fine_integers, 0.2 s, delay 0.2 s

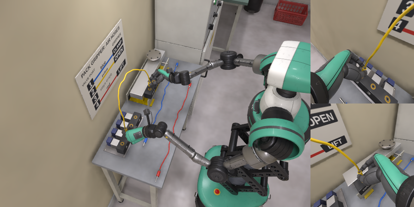R 664 -68 182, 66 42 -63, 58 -82 6, 3, tips 16 33 124, 16 58 126, 6 45 63, -10 43 56, -22 42 51. L 686 236 121, 62 -42 -66, -58 -82 -2, 2, tips 16 -35 124, 16 -60 126, 6 -45 63, -10 -43 56, -22 -42 51. Base. Camera 324 770 1188, 21 -56 -80, -94 -34 -1
66391,-6828,18249,-25276,-8428,-12300,309,1610,3329,12405,1568,5788,12625,643,4488,6263,-972,4319,5562,-2185,4197,5060,68593,23589,12117,25364,-8141,11630,240,1611,-3504,12427,1551,-5959,12593,650,-4529,6288,-999,-4291,5579,-2185,-4196,5091,0,0,0

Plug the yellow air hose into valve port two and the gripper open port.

66326,-6869,18008,-25274,-8425,-12303,0,1718,4542,12015,1764,4491,12120,639,4493,6261,-982,4343,5550,-2151,4198,5056,68567,23476,11868,25469,-8290,11713,45,1734,-4699,12037,1720,-4757,12200,646,-4536,6288,-1016,-4319,5562,-2149,-4195,5089,22,24,0
